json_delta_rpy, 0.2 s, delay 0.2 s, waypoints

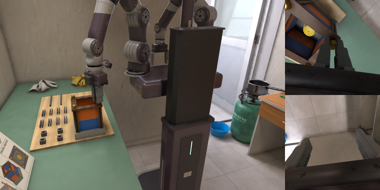R 343 -62 213, 0 0 -100, 0 100 0, 94. L -61 410 192, 0 0 -100, -87 -50 0, 15. Base. Camera -858 496 563, 86 -31 -41, -34 -94 1

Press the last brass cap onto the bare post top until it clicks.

{"right": {"position": {"x": 1.0, "y": -0.7, "z": -0.5}}, "left": {"position": {"x": 1.2, "y": -2.6, "z": -18.0}, "rotation": {"roll": 0.1, "pitch": 0.3, "yaw": 0.0}, "grip": 0.00}, "base": {"forward": 0.0, "left": 0.2, "turn_left": -0.1}}
